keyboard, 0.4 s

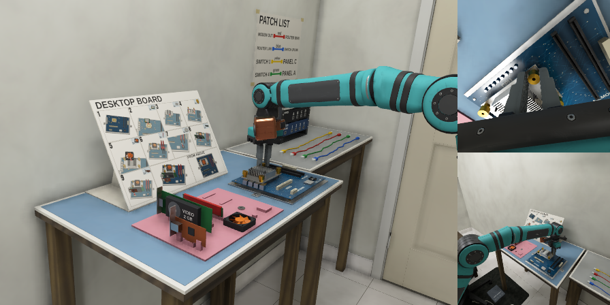R 136 375 1205, 0 100 0, 88 0 47, 17. Base. Camera 1225, 2 28 96, 100 -6 0

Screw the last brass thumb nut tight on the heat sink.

> e46 x17
